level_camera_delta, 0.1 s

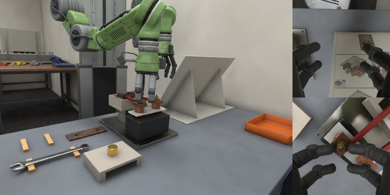R 5 149 529, 0 100 0, 7 0 100, 20, tips 19 -18 130, 18 18 130, -18 17 131, -18 -17 131. L 77 101 815, 0 100 0, 78 0 63, 71, tips 18 44 147, 18 -43 146, -18 -44 147, -18 44 146. Base. Camera 271, 1 25 97, 100 -5 0

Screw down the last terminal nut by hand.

R499499509500443500501t500500500i500500500m500500500r500500500 L500500500500500500501t500500500i500500500m500500500r500500500 B500500500
